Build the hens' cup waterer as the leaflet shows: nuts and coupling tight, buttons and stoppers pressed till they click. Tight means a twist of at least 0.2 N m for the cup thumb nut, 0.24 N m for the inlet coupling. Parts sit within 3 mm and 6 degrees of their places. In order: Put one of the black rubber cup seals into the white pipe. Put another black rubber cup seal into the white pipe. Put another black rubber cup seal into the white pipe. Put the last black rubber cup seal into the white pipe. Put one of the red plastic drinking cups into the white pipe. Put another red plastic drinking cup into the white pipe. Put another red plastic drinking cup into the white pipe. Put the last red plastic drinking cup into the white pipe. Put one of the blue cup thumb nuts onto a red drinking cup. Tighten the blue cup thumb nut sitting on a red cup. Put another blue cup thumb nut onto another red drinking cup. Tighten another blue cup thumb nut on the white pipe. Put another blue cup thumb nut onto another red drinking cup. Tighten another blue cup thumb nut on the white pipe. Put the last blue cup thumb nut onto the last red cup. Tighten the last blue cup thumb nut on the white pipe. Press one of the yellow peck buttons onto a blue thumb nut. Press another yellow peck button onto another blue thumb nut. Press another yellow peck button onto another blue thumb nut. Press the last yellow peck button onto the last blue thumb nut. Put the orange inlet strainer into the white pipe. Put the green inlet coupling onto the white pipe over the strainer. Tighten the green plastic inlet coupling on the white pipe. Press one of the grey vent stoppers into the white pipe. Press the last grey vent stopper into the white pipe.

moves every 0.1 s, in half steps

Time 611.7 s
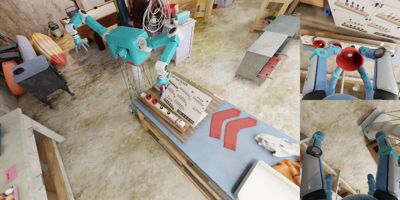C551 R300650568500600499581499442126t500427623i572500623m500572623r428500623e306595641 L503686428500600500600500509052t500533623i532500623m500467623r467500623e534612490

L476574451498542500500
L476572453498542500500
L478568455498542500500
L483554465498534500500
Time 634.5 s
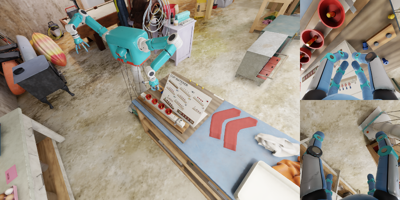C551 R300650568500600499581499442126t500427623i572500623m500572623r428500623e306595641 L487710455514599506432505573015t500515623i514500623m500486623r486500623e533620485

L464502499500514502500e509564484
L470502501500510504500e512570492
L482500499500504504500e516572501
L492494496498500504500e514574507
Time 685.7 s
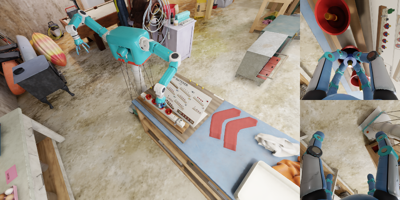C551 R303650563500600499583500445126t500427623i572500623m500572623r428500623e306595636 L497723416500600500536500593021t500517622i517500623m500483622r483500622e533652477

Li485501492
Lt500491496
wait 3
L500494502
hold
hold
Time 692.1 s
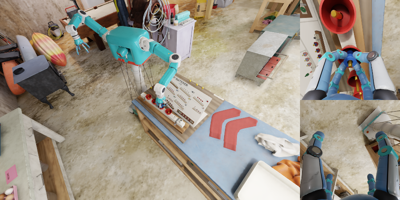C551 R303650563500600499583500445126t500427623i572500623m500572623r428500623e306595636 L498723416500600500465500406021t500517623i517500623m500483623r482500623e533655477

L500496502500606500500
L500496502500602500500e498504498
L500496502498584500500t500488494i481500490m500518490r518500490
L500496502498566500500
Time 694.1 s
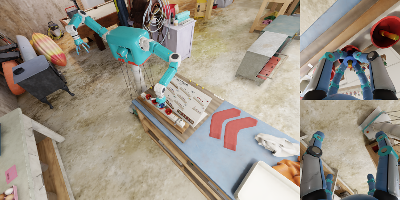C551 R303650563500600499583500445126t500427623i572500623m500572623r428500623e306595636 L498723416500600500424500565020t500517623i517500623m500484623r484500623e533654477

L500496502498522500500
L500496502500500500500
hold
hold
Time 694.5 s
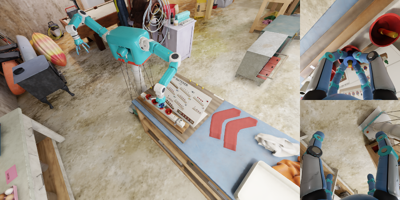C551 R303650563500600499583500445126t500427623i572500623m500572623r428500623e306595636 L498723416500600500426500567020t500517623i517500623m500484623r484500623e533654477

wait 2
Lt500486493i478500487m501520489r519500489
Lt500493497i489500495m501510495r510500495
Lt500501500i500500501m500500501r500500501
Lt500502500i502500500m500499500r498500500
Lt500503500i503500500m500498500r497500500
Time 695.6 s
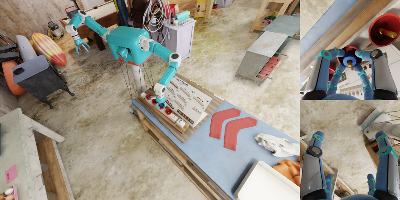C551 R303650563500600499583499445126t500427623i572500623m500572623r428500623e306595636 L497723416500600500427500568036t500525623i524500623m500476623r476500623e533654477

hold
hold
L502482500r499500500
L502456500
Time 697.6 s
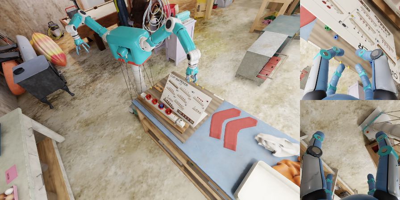C551 R303650563500600499583499445126t500427623i572500623m500572623r428500623e306595636 L562675438506600499420504440038t500525623i526500623m500474623r474500623e531595500

L553516532498448498500
L557528534498448498500
L553536528498446498500
L543538514496446498500
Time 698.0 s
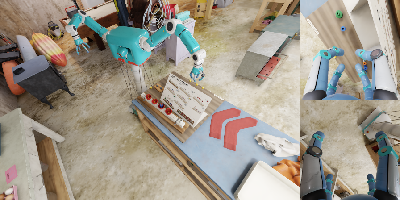C551 R303650563500600499583499445126t500427623i572500623m500572623r428500623e306595636 L574682445507600500451503413038t500525623i526500623m500474623r474500623e532597499

L532550501496448498500
L528570495496448498500
L526590493496446498500
L526600493496446498500
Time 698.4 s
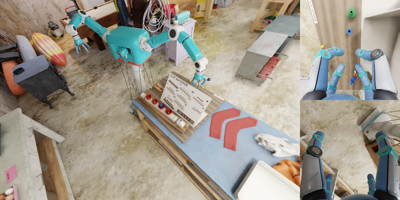C551 R303650563500600499583499445126t500427623i572500623m500572623r428500623e306595636 L580699444509600500490501401038t500525623i526500623m500474623r474500623e537607495

L522602493496448496500
L520602495496448496500
L520602495494446498500
L522602493494446498500
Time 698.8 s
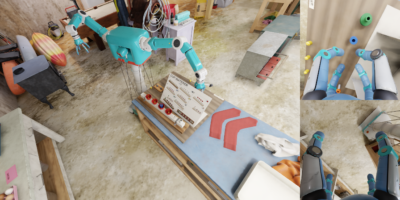C551 R303650563500600499583499445126t500427623i572500623m500572623r428500623e306595636 L585722443511599500530497405038t500525623i526500623m500474623r474500623e543626492

L518586495494454498500
L512564496496466498500
L506536498498480498500
L502514500
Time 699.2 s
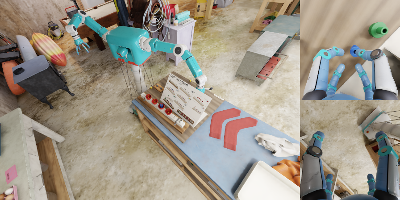C551 R303650563500600499583499445126t500427623i572500623m500572623r428500623e306595636 L587734442512599500550494414038t500525623i526500623m500474623r474500623e545641490

hold
L500496500500500500500
hold
hold
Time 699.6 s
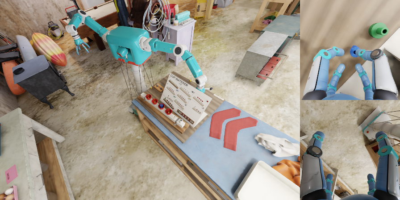C551 R303650563500600499583499445126t500427623i572500623m500572623r428500623e306595636 L587734442512599500550494414038t500525623i526500623m500474623r474500623e545641490

L502506496
L503520486
L503530482
L502534488
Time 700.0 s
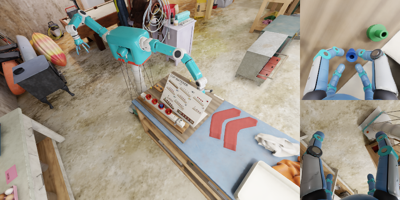C551 R303650563500600499583500445126t500427623i572500623m500572623r428500623e306595636 L588739439512599500550494414038t500525623i526500623m500474623r474500623e544648489

L502526496
hold
hold
Li499500500r501500500
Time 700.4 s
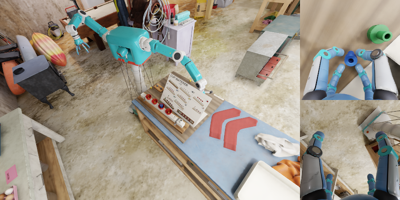C551 R303650563500600499583499445126t500427623i572500623m500572623r428500623e306595636 L588742439512599500550494414038t500525623i526500623m500474623r474500623e543653488

L500498500t500491500i491500500m500509500r509500500
Lt500489500i489500500m500511500r511500500
Lt500497500i497500499m500503500r503500499
Lt500496498i492500497m500508497r509500497
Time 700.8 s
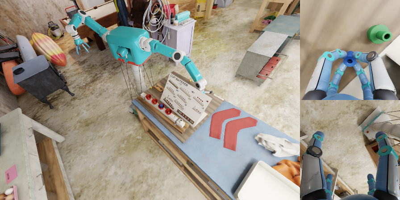C551 R303650563500600499583499445126t500427623i572500623m500572623r428500623e306595636 L588742439512599500550494414025t500518623i519500623m500481623r481500623e543653488

Lt500495497i491500496m500509496r509500496
hold
Lm500507497
hold
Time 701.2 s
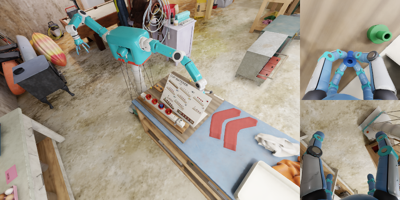C551 R303650563500600499583499445126t500427623i572500623m500572623r428500623e306595636 L588742439512599500550494414021t500517622i517500622m500482622r483500623e543653488

Lt500498499i495500498m500504498r506500498
hold
L500482500500498500500
L500456502
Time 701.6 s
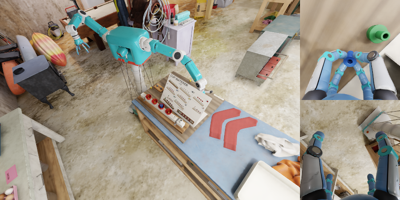C551 R303650563500600499583500445126t500427623i572500623m500572623r428500623e306595636 L588739438512599500551494414022t500517622i517500622m500482622r482500623e543651488

L502428502498486500500
L502406502498468502500
L500394500500452504500
L500390500500444506500
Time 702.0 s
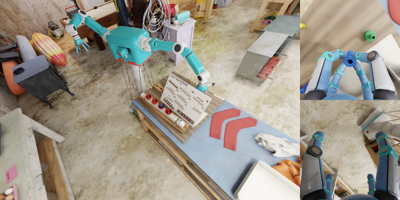C551 R303650563500600499583500445126t500427623i572500623m500572623r428500623e306595636 L588719438510599502572494431022t500517622i517500622m500482622r482500623e544636490

L502390502500440504500
L502390502500440504500
L500390502500440504500
L500390500502440502500
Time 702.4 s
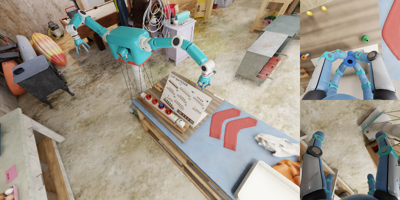C551 R303650563500600499583500445126t500427623i572500623m500572623r428500623e306595636 L588695439507600505596495471022t500517622i517500622m500482622r482500623e542623491

L496392498502440502500
L490394492502440502500t500497499i494500498m500505498r507500497
L469408481504442502500
L445426468506440500500
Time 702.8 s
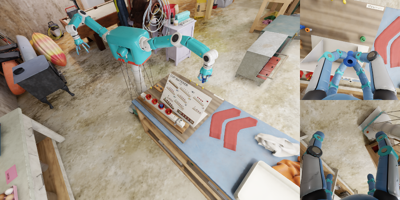C551 R303650564500600499583499445126t500427623i572500623m500572623r428500623e306595636 L583674435503600509599496516022t500517622i517500623m500482622r483500623e540620490

L426454457506442498500t500496499i492500497m500506498r508500497
L416480449504446498500r509500496
L410496446502458500500
L408504446502476500500t500496498m500507497
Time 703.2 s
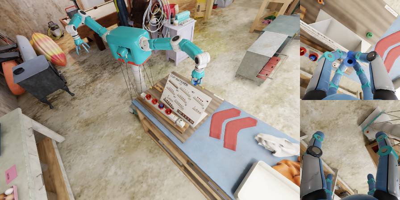C551 R303650563500600499583500445126t500427623i572500623m500572623r428500623e306595636 L564670424500599512587494549022t500517623i517500623m500482622r483500623e538623486

L410508446t500497499i493500497m500505498r507500497
L410508446500498500500t500498499i495500498m500504499r506500498
L410516448
L412526452
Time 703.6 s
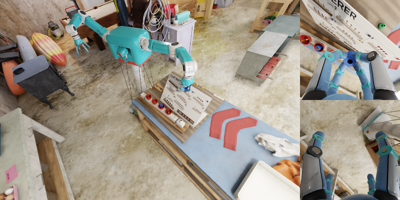C551 R303650563500600499583499445126t500427623i572500623m500572623r428500623e306595636 L543674412500599512586493550022t500517623i517500623m500482623r482500623e533630477

L416540455
L420552459
L427564465
L433572471
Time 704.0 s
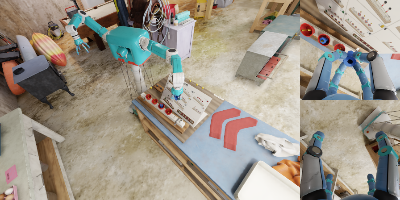C551 R303650563500600499583499445126t500427623i572500623m500572623r428500623e306595636 L526687404500599512586493550022t500517623i517500623m500482623r482500623e526638470

L437576473
L437576473
L445564478
L461548484
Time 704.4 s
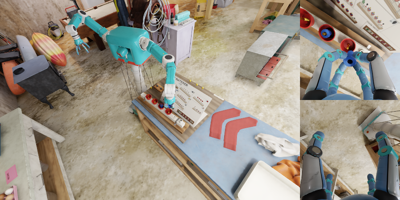C551 R303650563500600499583499445126t500427623i572500623m500572623r428500623e306595636 L514701399500599512586493550022t500517623i517500623m500482623r482500623e517647464

L478528491
hold
L500498500
hold
hold
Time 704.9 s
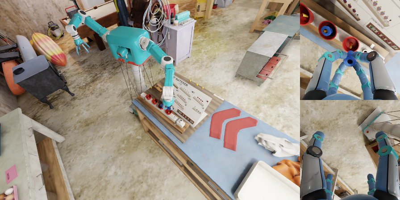C551 R303650563500600499583499445126t500427623i572500623m500572623r428500623e306595636 L511705397500599512586494550022t500517623i517500623m500482623r482500623e515649463

L504506508494500504500
L509518520486500511500
L511522522488500510500
L504522512
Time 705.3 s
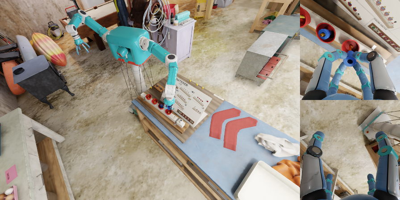C551 R303650564500600499583500445126t500427623i572500623m500572623r428500623e306595636 L513710400495600505586502550022t500517623i517500623m500482623r482500623e523650469

L498524502r507500497
L498528500
L502530502
L502530502
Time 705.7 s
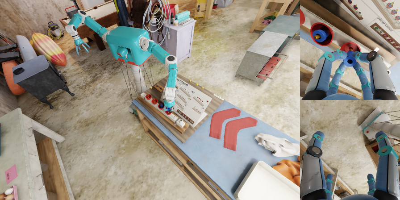C551 R303650563500600499583500445126t500427623i572500623m500572623r428500623e306595636 L513716400495600505586502551022t500517623i517500623m500482623r483500623e523653469

L500530502
L500528500
L500520500
hold
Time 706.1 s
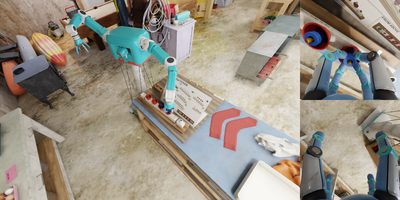C551 R303650563500600499583499445126t500427623i572500623m500572623r428500623e306595636 L512722400495600505586502550022t500517623i518500623m500482623r483500623e522656468

hold
L502500500i493500497m499505498r507500497
Lt500497499
Li492500496m500506497r508500496
L502500500500498500500t500498500i496500499m500503499r504500499
Lt500501500i501500500m500499500r499500500
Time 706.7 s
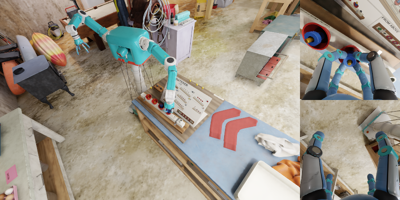C551 R303650563500600499583499445126t500427623i572500623m500572623r428500623e306595636 L512722400495600505586502551022t500517623i517500623m500482623r483500623e522656468

L502498500500498500500t500502500i502500500m500498500r498500500
L502500500500496500500t500503500i503500500m500497500r497500500
L500498500496498496500t500504500i504500500m500496500r496500500
L498496502490500490500t500505500i505500500m500495500r494500500
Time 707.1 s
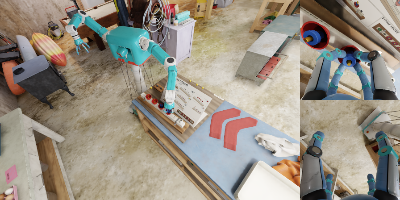C551 R303650563500600499583500445126t500427623i572500623m500572623r428500623e306595636 L513722400496600504585501552028t500520623i521500623m500479623r480500623e522656469

L498494504492476490500t500505500
L500496502498438496500
L500498500500440500500
L500498500500472500500
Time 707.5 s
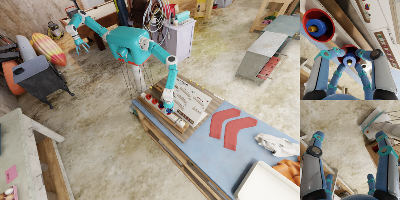C551 R303650563500600499583500445126t500427623i572500623m500572623r428500623e306595636 L512722400500600500565500576036t500525623i524500623m500476623r476500623e525655470

hold
hold
L500498502500500502500
Lt500491500i491500500m500509500r509500500
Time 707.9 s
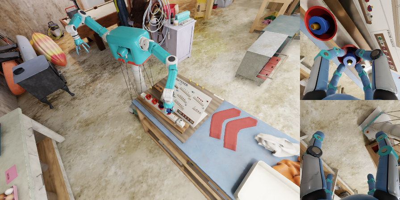C551 R303650563500600499583500445126t500427623i572500623m500572623r428500623e306595636 L512722401500600500563500578036t500525623i525500623m500475623r475500623e525655470

L500496500500500500500t500498499i497500499m500503499r503500499
Lt500493497i489500496m500511496r511500496
Lt500496500i495500500m500505500r505500500
Lt500498501i502500501m500502501r502500501
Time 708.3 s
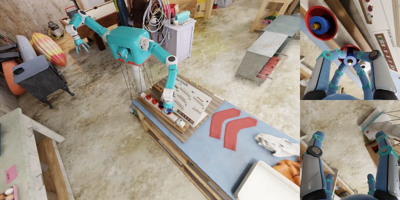C551 R303650563500600499583499445126t500427623i572500623m500572623r428500623e306595636 L512721400500600500563500578024t500519622i519500622m500482622r482500622e525655470

Lt500501500i498500499m500502499r502500499
Lt500494496i488500493m500511494r511500494
Lt500490494i481500490m500517490r517500490
L502500502t500492496i486500493m500513493r512500493
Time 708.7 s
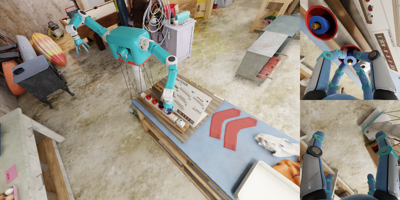C551 R303650563500600499583500445126t500427623i572500623m500572623r428500623e306595636 L512721400500600500563500578023t500519622i519500622m500483622r483500622e525655470

Li487500494m500512494r512500494
L502498502500528500500i487500494
L502500502498570500500t500492496i485500493m500513493r513500493
L502500502498596500500t500491496i484500492m500515493r514500493
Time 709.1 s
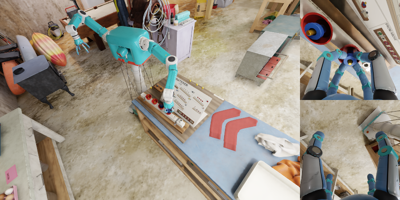C551 R303650563500600499583499445126t500427623i572500623m500572623r428500623e306595636 L512722400499600500580501560022t500518621i518500621m500483621r483500621e525655470

L502498502498606498500i483500492m500516492r516500492
L502498502498606498500t500490495i482500491m500518491r518500491
L502498502500606498500
L502498500500606500500
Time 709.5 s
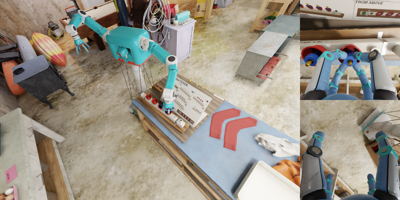C551 R303650563500600499583499445126t500427623i572500623m500572623r428500623e306595636 L512722400500600500600500494021t500518621i517500621m500483621r483500621e525654470

L502500500498606500500r518500490
L502498502498606500500i482500490m500518490
L502498500498606500500
L502500500498606500500
